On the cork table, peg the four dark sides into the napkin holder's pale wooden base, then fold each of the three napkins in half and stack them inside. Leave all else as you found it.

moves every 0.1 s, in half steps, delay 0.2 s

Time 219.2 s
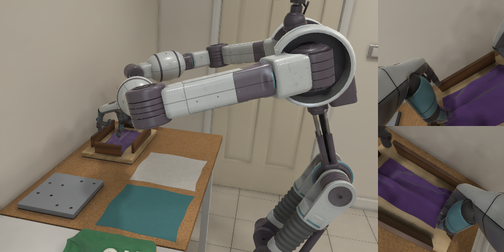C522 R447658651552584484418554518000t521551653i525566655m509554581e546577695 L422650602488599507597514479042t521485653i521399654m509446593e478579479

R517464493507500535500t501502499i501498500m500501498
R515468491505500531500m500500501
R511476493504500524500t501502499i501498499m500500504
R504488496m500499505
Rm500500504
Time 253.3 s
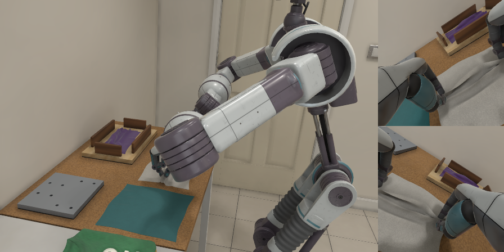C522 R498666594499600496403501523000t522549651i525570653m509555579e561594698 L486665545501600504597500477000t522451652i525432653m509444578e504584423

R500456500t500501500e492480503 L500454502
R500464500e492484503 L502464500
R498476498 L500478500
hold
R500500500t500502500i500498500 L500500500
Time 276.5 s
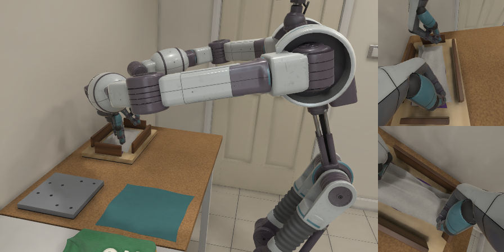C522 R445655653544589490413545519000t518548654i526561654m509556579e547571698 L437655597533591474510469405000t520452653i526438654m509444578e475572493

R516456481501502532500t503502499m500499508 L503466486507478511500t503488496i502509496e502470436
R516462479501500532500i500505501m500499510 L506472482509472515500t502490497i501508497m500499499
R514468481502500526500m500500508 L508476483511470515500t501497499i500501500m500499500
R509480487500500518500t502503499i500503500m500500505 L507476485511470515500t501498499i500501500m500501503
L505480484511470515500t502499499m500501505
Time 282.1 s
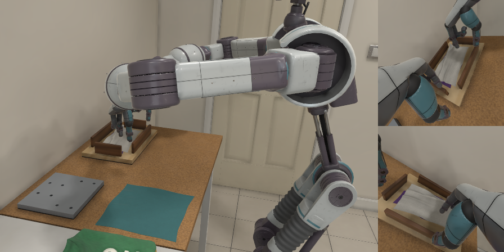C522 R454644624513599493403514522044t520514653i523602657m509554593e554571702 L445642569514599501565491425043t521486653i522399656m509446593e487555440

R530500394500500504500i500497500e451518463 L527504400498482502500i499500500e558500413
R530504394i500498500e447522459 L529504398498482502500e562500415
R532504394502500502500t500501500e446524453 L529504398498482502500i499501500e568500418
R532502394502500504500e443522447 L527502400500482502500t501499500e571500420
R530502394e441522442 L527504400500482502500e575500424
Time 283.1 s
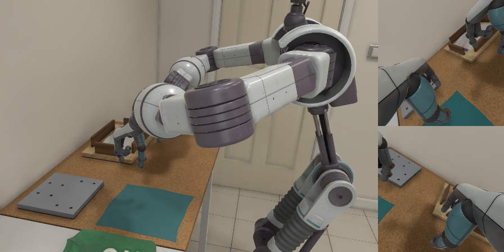C522 R470645569505600494403507522042t521515654i521601655m509554593e526583675 L459644516508600504587495451043t521485653i521399655m509446593e526555398

R529500396e448524411 L527502400498480502500
R532504394502500504500e450524405 L529504400498482502500
R532504394502500504500e455522402 L527504404498480504500
R532506394502500504500e459524398 L526508408498476504500
R529522404502500504500e470530405 L523526418500480504500
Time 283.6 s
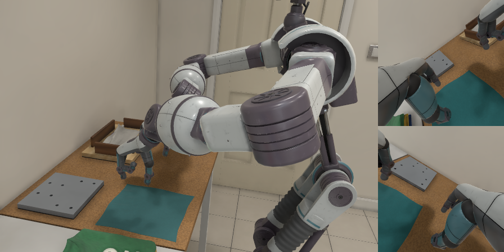C522 R478646542502600495403503523042t521515654i521600655m509554593e513590650 L467645490504600504594498466043t521485653i521399655m509446593e551554384

R523548422e485538420 L520552432500490502500
R515564447500500502500e497540445 L514564453
R506562476e506534474 L506560478
R500542496e509520495 L500540496
R500520502 L500518502
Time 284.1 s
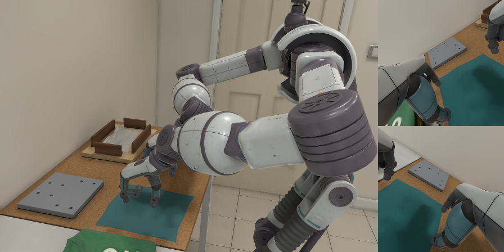C522 R484656521500600496403501523042t521515654i521600655m509554593e509599632 L472656472502600504597499477043t521485653i521399655m509446593e562554381

hold
hold
hold
hold
R500500500 L498500502
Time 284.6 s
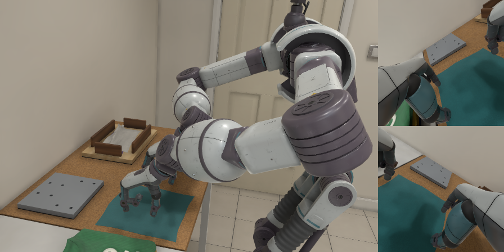C522 R484660522499600496403500523042t521515654i521600655m509554593e510600632 L472659472502600504597499477043t522485653i521399655m509446593e561554381

hold
hold
hold
R498522502 L496522502
R498544504500502500500 L493544505500502500500
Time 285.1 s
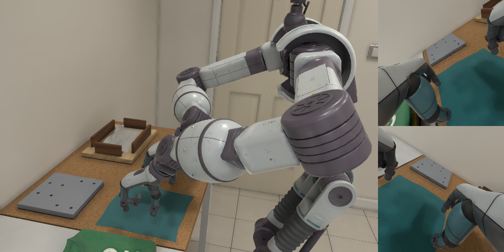C522 R484660521499600496403500523042t521515654i521600655m509554593e510600632 L472659473502600504597499477043t522485653i521399655m509446593e561554381

R497558506e512524501 L495556508
R498552504e508518501 L496550504
R498538504e508514501 L500538502
R502524500e506512501 L500526500
R502510500e502504500 L500512500
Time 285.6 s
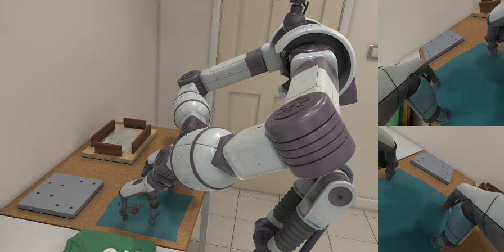C522 R483671522500600496403501524042t521515654i521600655m509554593e513605633 L470671474502600504597499476042t522485653i521399655m509446593e553557384

hold
Ri501500500
Li501501500
Rt500501500i500498500 Lt500498501i501502500
Rt500504500i500495500 Lt500495500i501505500
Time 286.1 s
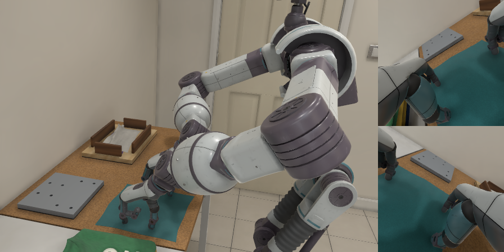C522 R483672522499600496403500524041t521516654i521601655m509554593e513605633 L470672474500600505597501476042t522485653i521399655m509446593e553558384

R500510500t501511498i502488499m500500498 Lt500492500i501508500m500500499
Rt502524496i503475497m500499496 Lt501479497i503521497m500500496
Rt503536493i505465493 Lt502468493i504534493
Rt502527494m500500496 Lt502472494i505533493m500500496
Rt498485503i498510502m500500503 Lt501485497i503517497m500500496
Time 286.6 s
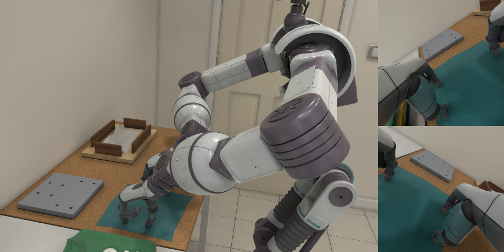C522 R483673523498600496403499524011t523537650i523584653m509554590e513605633 L470672474501600505597501476014t522465651i523416653m509446590e553558384

Rt498470505i496530505m500500503 Lt500497501i500500502m500500496
Rt498465505i496533505m500500503 Lt499505503i498494504m500500496
Rt499473502i497527502m500501502 Lt499506503i498494503m500500496
R498502500500500500500t498478501i497522501 Lt499504502i499496502m500500496
Rt499487500i497521500 Lt499501501i499498501m500500496
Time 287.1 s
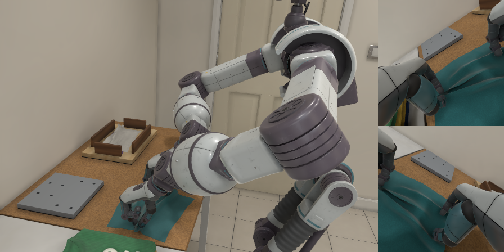C522 R484673522499600495403500523034t522518653i522590654m509554592e513605633 L471672474501600504597500476000t523455650i525429652m509446584e553558384

Rt500499500i498514499
Rt501508500i500506499 Li500499501m500499498
Rt501511500i500501500 Lt500499500m500498498
Rt500512500i500497500 Lt500500501
Rt501511499i501492500 Lt499501501i499497501m500500501
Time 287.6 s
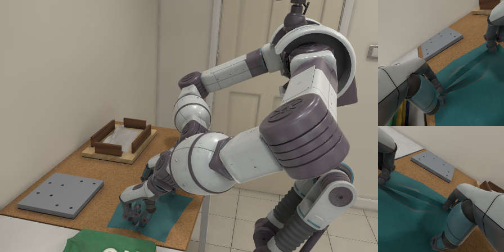C522 R483673522499600496403500523050t521512653i520610654m509554593e513605633 L471672474502600504597499476000t522456651i525429652m509445579e553558384

Rt500510499i501490500 Lt499502501i499496502m500501503
Ri501489500 Lt499503501m500501505
R500502500t500502500i501490500 Lm500501505
Rt500498501i501490500 Lm500501505
Rt500496501i501492500 Lm500500504
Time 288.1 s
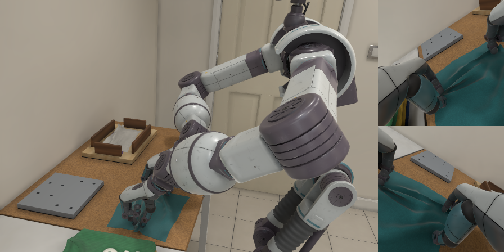C522 R483673522498600496403499524033t521523653i521600654m509554593e513605633 L470672474502600504597499476000t522457652i525429653m509445583e553558384

R502504498500500498500 Lt499504501i499494502
R506506499500500496500 L500504500t499510501i498488502m499500503
R508508499t500497500 Lt499517501i497481501
R506508501i501496500 Lt499517501i497480501m500500503
Lt500514500i497481501m500500503
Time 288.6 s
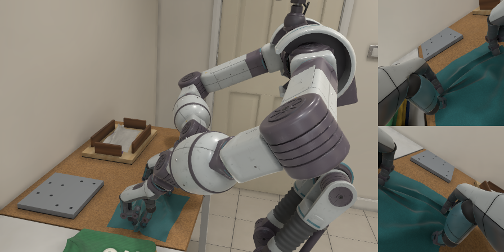C522 R483672522499600496403500524035t521520653i521597655m509554593e513605632 L471672474502600504597499476009t521464653i524424654m508446589e553558384

Lt500510500i498484501
Lt501508500i498485501m500500502
Rt500501500 Lt500501500i498486501m500500502
Lt500497500i498488501
Ri500494499 Lt500495500i499496500
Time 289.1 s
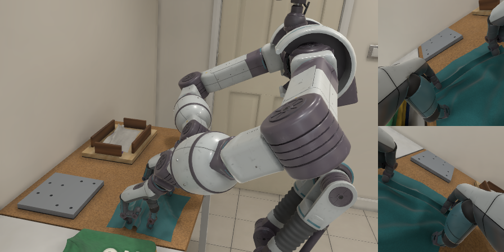C522 R484672522498600496403499524036t521519653i522597655m509554593e513605633 L471672474501600504597500476033t521480653i522407654m509446592e553558384

Lt501490499i501507500m500500498
Lt501483497i502517498m500501496
Lt502474494i504528494
Lt502472492i505532491m500500496
Lm500500496
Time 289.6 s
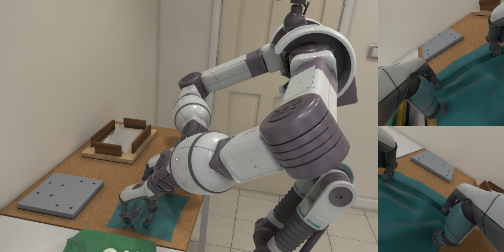C522 R483673522499600496403500524035t521519653i522595654m509554593e513605633 L470672474501600504597500476006t523460650i523420652m509447590e553558384

Lt500493499i501506499m500500496
Lt500499501i500500501m500500496
Ri500496501 Lt499503502i499497502m500500496
L500500500t499504502i499496502m500500496
Lt499506503i499495503m500500496
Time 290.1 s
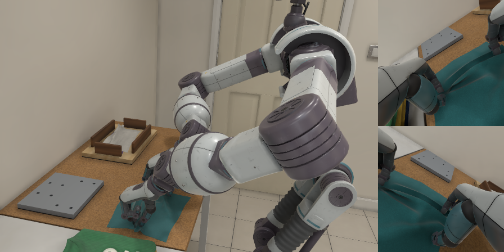C522 R483672522499600496403500524035t521519653i521595654m509554593e513605633 L471672474502600504597499476000t523452649i525430651m509446583e553558384

Lt499505502i499495502m500499498
Lm500499500
Ri500497499 Li499496501m500499503
Lt500503501i499496502m500500505
Lm500500505
Lt500503501m500500505
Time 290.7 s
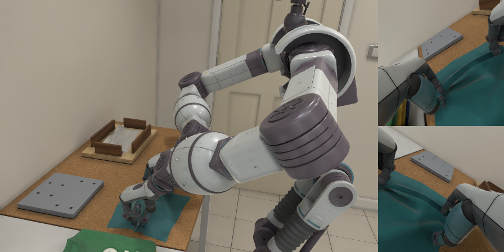C522 R484672522498600496403499524035t521520653i521595655m509554593e513605633 L471672474502600504597499476000t522456652i524427653m509445582e553558384

Ri500497500 Lm500500504
Rt500499500 Lm500500503
Lm500500502
Ri500498500 Lm500500502
hold
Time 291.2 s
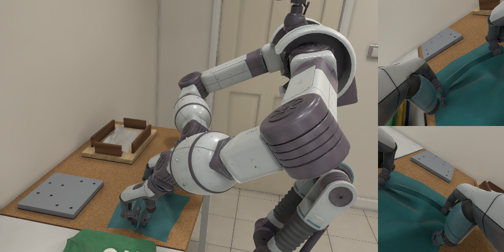C522 R484672522499600496403500524035t521520653i521596655m509554593e513605633 L471672474502600504597500476002t522459652i524427654m509446590e553558384

hold
Lm500500501
hold
hold
hold
hold
hold
hold
hold
hold
hold
hold
Ri500499500
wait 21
R502506500t500498500i500501500
R502504500t500497500i500503500
Rt500497500i500504500
R500506500
hold
R498508500i499504500
hold
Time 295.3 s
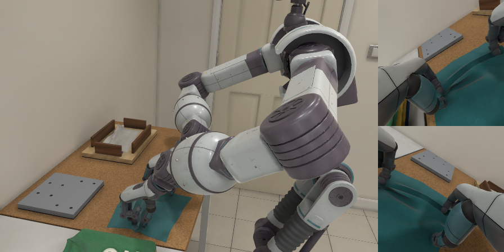C522 R484673522499600496403500524039t521517653i521598654m509554593e513606633 L471672474501600504597500476002t522459653i524427654m509446591e553558384

hold
Rt500502500i500500501
Rt500506500i500496501 Lt500503501i499494501m500500501
R500506502t500509500i501492500 Lt500506501i499492501
Rt500511500i501489500 Lt500508501i499490501m500500502
Rt500511500i501487500 Lt500509500i499491501
Rt501504499i501492499m500500499 Lt500508500i499491501
Rt501517496i503477495m500500496 Lt499507500i498491501
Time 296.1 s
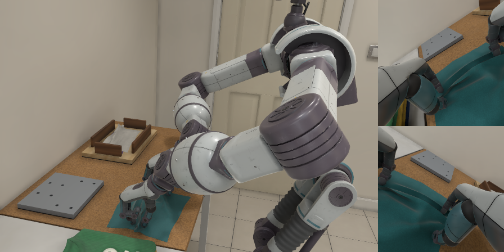C522 R483672522498600496403500524028t521526653i522594655m509554593e513605633 L470672474502600504597500476007t522462653i524423654m509446592e553558384

R504508498t503529491i506464490 Li498491502
Rt503530490i506466489m500500496 Li498491502
Rt502520493i503481493m500500496 Lt500503501i499490502
Rt501510498i501491498m500500496 Lt500501501i498490502
Rt500504500i500497500m500500496 Lt500498500
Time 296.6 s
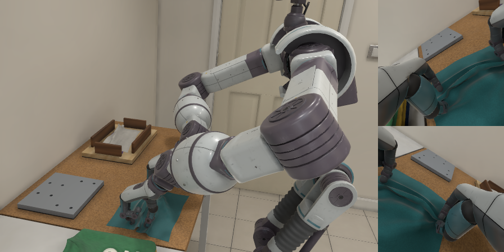C522 R484673522500600496403501524000t523548648i526567650m509555588e513606633 L471672474501600505597500476017t521470653i523419654m509446593e553558384

Rt500500501i500501501m500500496 Li498490501
Rt499498501i499502501m500500496 Lt500497500
Rt499496502i499503502m500500496
Rt499495502i499504502 Lt500499500
Ri499504502m500501499
